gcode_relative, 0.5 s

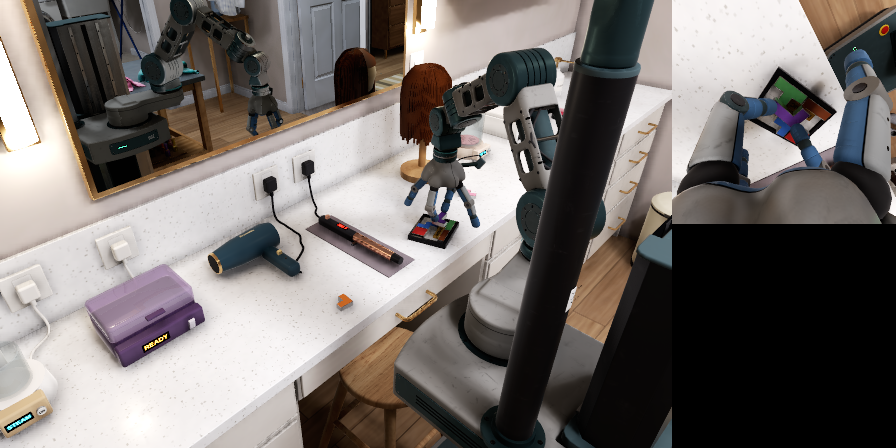R 453 -320 60, 0 -1 -100, -19 98 -1, 33, tips 0 -26 157, 102 0 154, 0 26 157, -98 0 156. Base. Camera -237 628 774, 64 -54 -54, -66 -75 -4

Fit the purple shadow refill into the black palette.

G91 G1 X-8.3 Y39.4 Z-5.0 A-0.1 B-0.3 C7.4 S18.2
M100 (index) -4.7 0.0 2.9
